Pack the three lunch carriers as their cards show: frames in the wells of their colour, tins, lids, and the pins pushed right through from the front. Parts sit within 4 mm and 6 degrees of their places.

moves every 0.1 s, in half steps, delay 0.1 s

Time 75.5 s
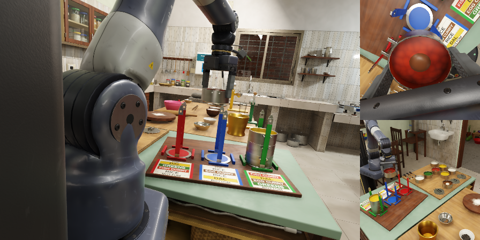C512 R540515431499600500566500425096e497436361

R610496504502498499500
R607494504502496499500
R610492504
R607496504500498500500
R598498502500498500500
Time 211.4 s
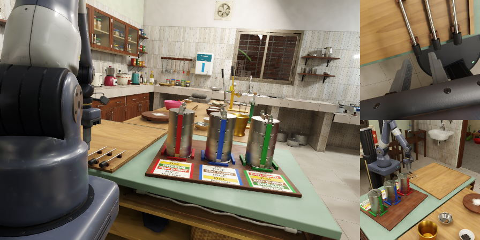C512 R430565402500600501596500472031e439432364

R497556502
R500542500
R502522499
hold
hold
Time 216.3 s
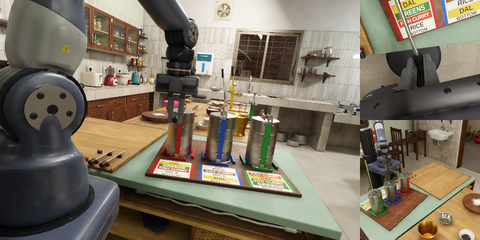C512 R501534393500600501599500487015e457425340

R502500523
hold
R500498503
R500498500
hold
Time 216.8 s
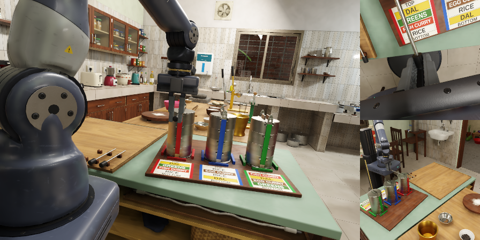C512 R501534396500600501599500487015e458426342

R500500503
R501500519
R506500538
R505500551
R505500558
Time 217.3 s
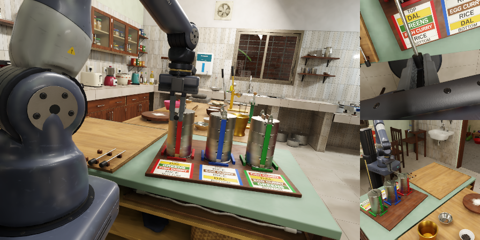C512 R502534403500600501599500487015e461427347

R507500557
R507500557
R504500546
R503500538
R502500530
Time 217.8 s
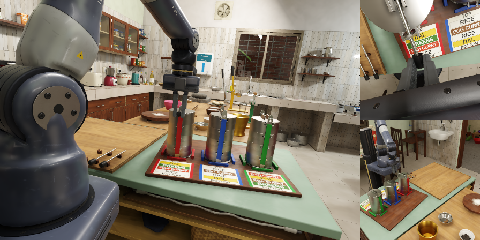C512 R504534417500600501599500487015e465430357

R502500523500498500500
R503500520
R500500517
R500500510
R500500503
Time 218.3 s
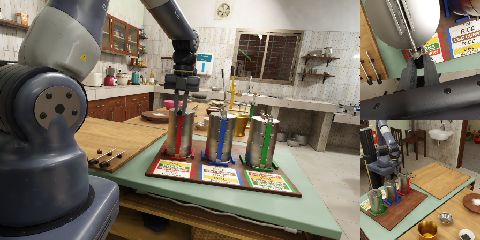C512 R504534422501600501599500488015e466431360

hold
hold
R500500500500500500514
hold
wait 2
R500484497
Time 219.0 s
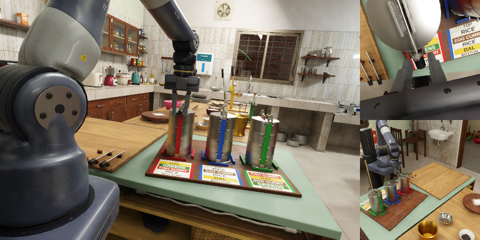C512 R504534423501600501599500488029e467432361

R500456497
R492434496500500500503
R478422491
R457438485500502500500
R435470476500504500500
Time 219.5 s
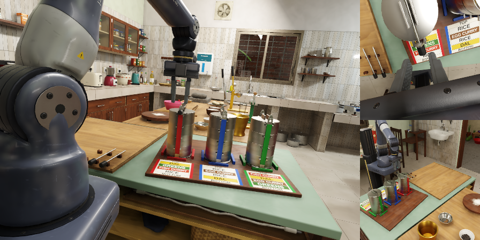C512 R502521422501600501599499488032e463429355

R423508472498506501500
R422540471500506503500
R423558472501506502500
R424562471500506500500
R424562471
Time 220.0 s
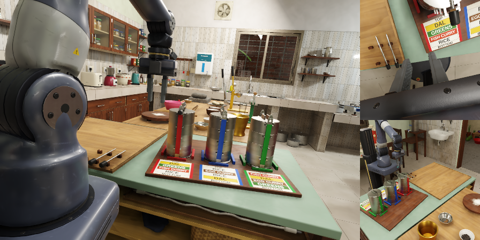C512 R480527415501600501598500482032e454426346

R425562473501504502500
R425562473501506502500
R424562471498506501500
R424562471498504501500
R424562471501504502500
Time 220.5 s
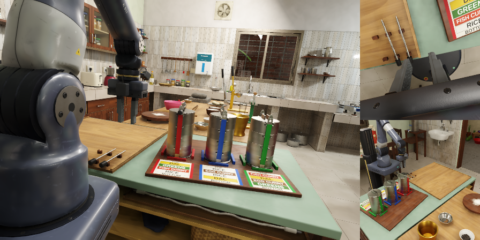C512 R459544407501600500598499478032e450426349

R425562473501506502500
R427560474500506503500
R439556478
R461548484500502500500
R480534493500502500500
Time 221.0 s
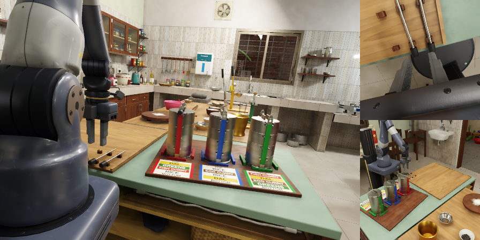C512 R441559401500600500597500474032e445429357

R493514498
hold
R502498499
hold
hold
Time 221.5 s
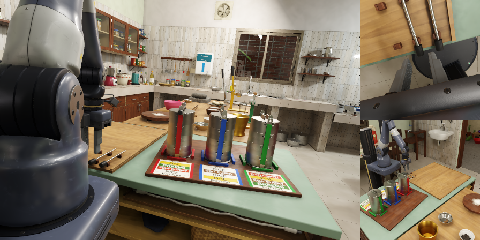C512 R439564400500600500596500473032e443430361

R502526499
R500552497
R502554499
R502540499
R500520500
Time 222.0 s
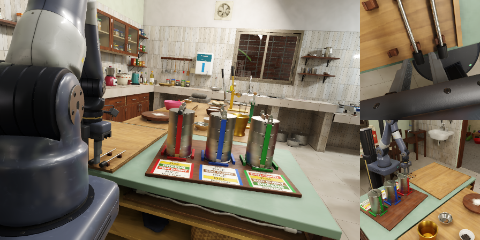C512 R439573400500600500596500473032e442434371

hold
hold
R502498499500500500476
hold
hold
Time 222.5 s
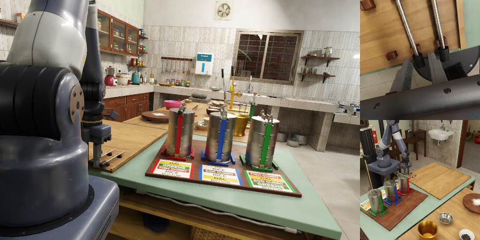C512 R439575400500600500596500473026e442436374

hold
hold
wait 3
R502474499
R506448498
R530434493500498500500
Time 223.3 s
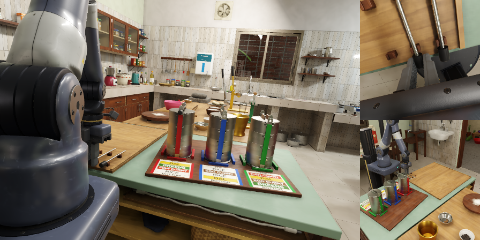C512 R439573400500600500596500473015e442435371

R553432488
R570434484500496500500
R579436482
R583438481500496500500
R584438483
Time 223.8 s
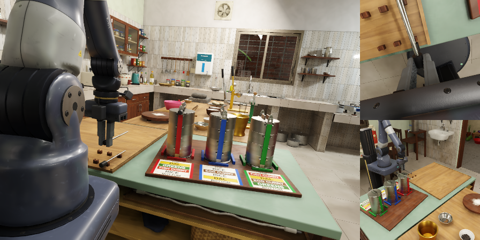C512 R453555397499600500597501476015e449426349

R583438481500496497500
R583438481500496497500
R584438483499496498500
R584438483499496498500
R584436483499496498500
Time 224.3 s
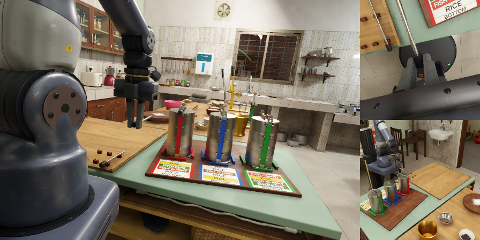C512 R478536391499600501598501479015e449424331

R583440484499496498500
R587452483499496498500
R591470483499496498500
R596494482500494500500
R597516481
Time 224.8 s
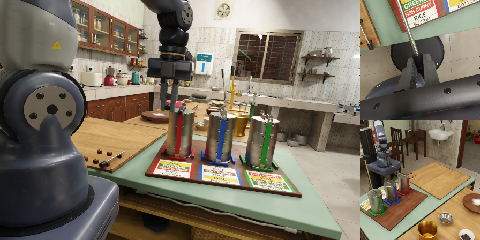C512 R501524386499600501599501483015e452424333

R601526478500496497500
R603528479500494497500
R602528480
R597528481499496498500
R577524483499496498500
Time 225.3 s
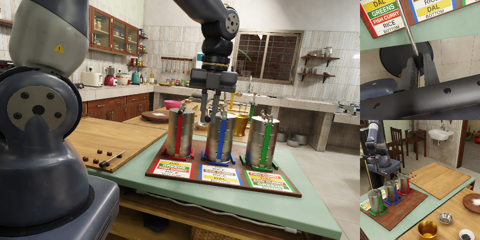C512 R525529380499600501599501487015e465426340

R553516488
R528508494
hold
R501500502
hold
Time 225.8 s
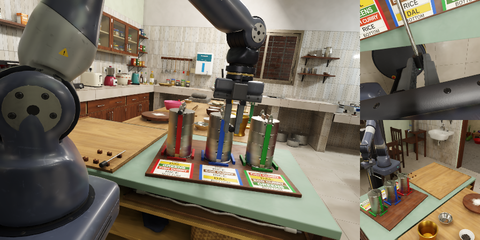C512 R537533377500600501599501489015e475429343

R500500503
R501500519500498500500
R503502538
R503502545
R502502540
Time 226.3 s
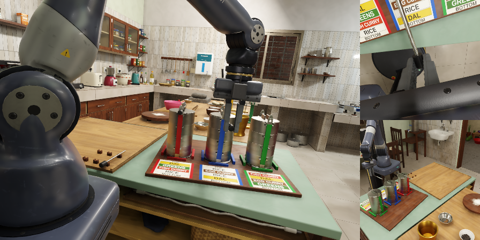C512 R538533382499600501599501490015e476430346

R501500532
R502498526
R501500522
R501500519
hold
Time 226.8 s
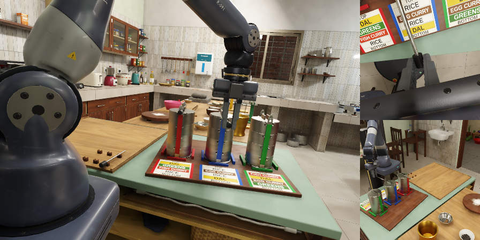C512 R538534390500600501599501490015e478432350

R500498503
hold
hold
R499500498
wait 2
R499498498
hold
R499500498
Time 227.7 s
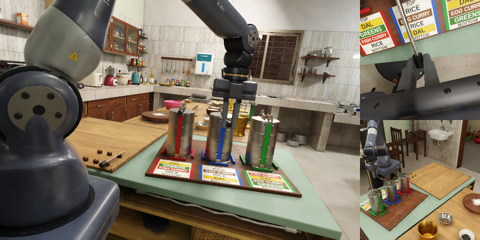C512 R538534392500600501599500490015e479432350

R499500498
hold
R500500510
R501500529
R504500546
R505500554
R505500558
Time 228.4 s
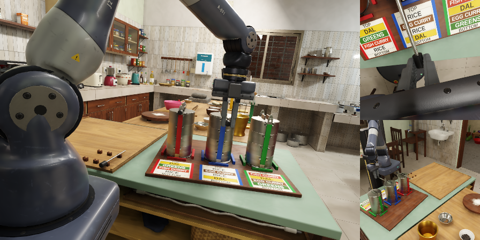C512 R539534399500600501599500490015e481434355

R504500556
R503500552
R503500545
R503500535
R502500526
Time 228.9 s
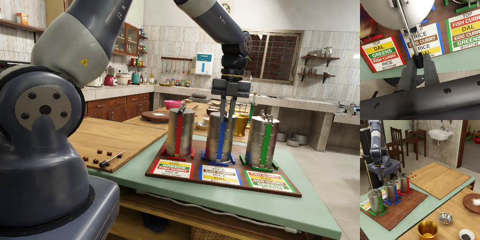C512 R541534412500600501599500489015e484438361

R501500522
R500500520
R501500514
hold
hold
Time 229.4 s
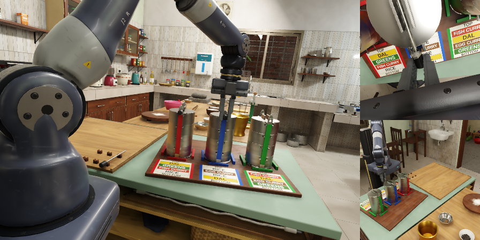C512 R541534418500600501599500489015e485440365

hold
R499500498500500500514
hold
hold
R500500500
R500482500
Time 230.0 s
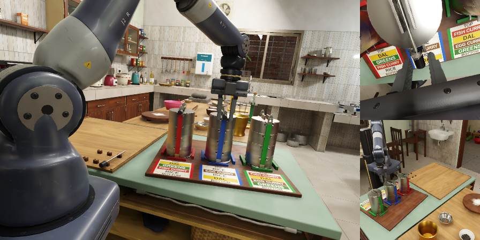C512 R541534418500600501599501489029e485440365

R499450498
R486426495500500500503
R468422491
R445442486500502500500
R420482479500504500500
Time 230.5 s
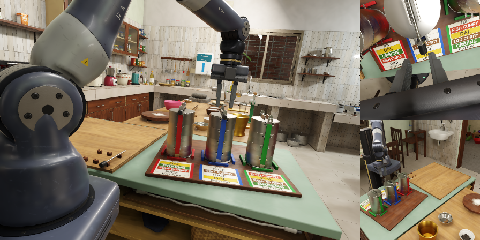C512 R538521417500600501599500489032e481436361

R406518477500506500500
R401538476
R401548476500504500500
R403552477501506502500
R405552478500506503500
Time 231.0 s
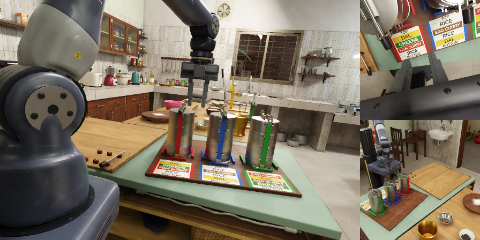C512 R514525412500600501599500485032e466429352

R403552477498506501500
R403550477500504500500
R403550477500504500500
R403550477501504502500
R403552477500506503500
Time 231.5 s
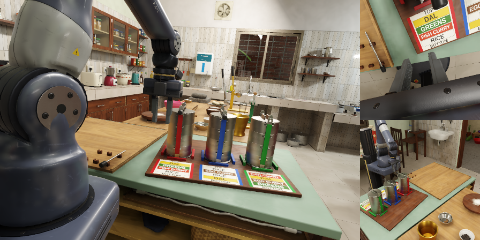C512 R488539406501600501598500480032e458427348

R406550477
R403552477500504500500
R405550478500506500500
R403552477500506503500
R420550479500504503500
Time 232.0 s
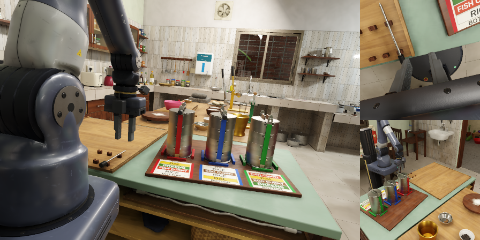C512 R461553400501600500597499476032e452427351

R448546486
R474534495501502502500
hold
R500502500
hold
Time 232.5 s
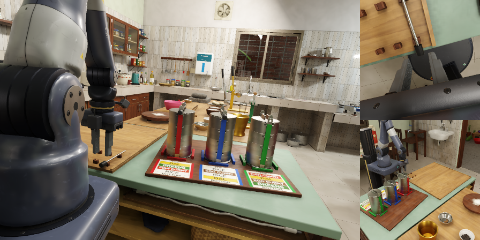C512 R448564397500600501596500473032e448429360

hold
hold
hold
R503498500
hold
hold
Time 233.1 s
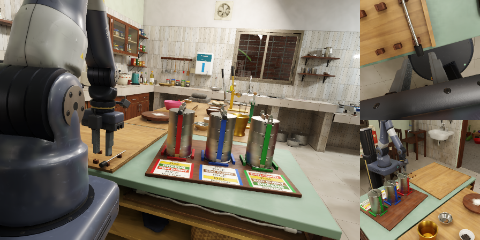C512 R449564397500600501596500473032e448429360

hold
R500526500
R499552498500498500500
R499554498
R502540499
R502522499
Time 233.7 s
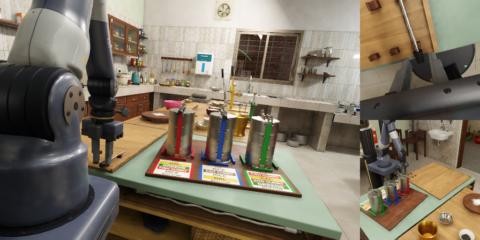C512 R448572397500600500597500474032e448434369

hold
hold
R502498499500500500476
hold
hold
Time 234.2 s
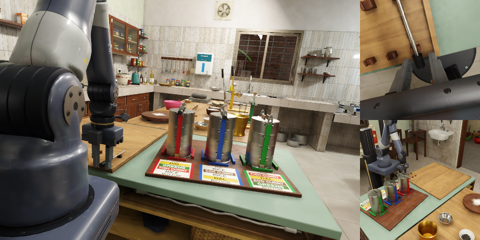C512 R448575397500600500597500474027e448435373

hold
hold
hold
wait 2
R506474498
R518448497
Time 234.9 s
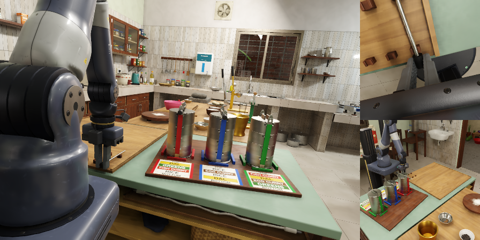C512 R449574397500600500597500474015e448435373

R541430492500498500500
R562422487
R571422485500498500500
R574424486
R577422486500498497500
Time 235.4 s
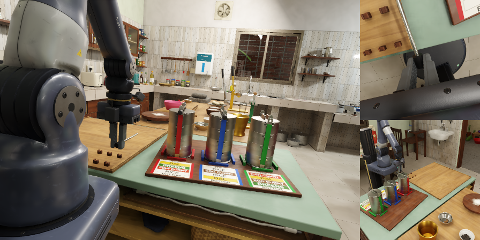C512 R462555395499600501597501476015e452427350

R574422486
R574422486499496498500
R574422486
R577422486
R578426485499498498500
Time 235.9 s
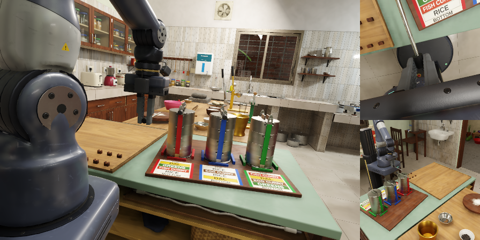C512 R482533390500600501597501478015e450424332

R584448486500496500500
R591470485
R599490482499498498500
R606502479499496498500
R606510479
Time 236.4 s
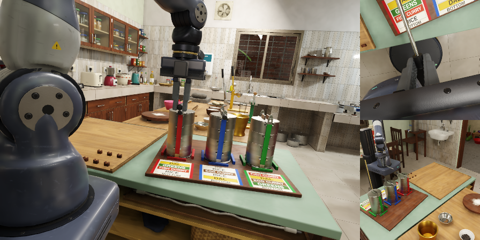C512 R506523385499600501598501480015e452424333

R609510480500496497500
R609510480500496497500
R608510478
R605512480499498498500
R606516479499496498500
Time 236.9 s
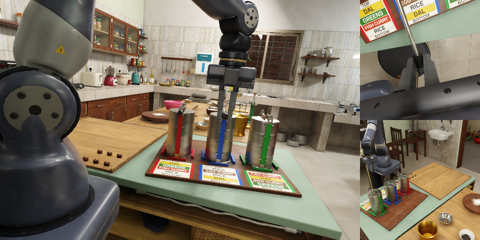C512 R535526379499600501599501483015e468427341

R605520480500496497500
R602520480502496499500
R602522480
R599522482499498498500
R578518485499498498500
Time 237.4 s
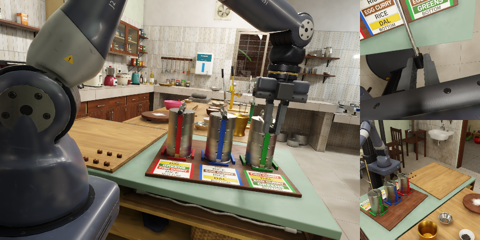C512 R566532373499600501599501487015e494438346

R555512490500498497500
R528504494
R507500500
hold
hold
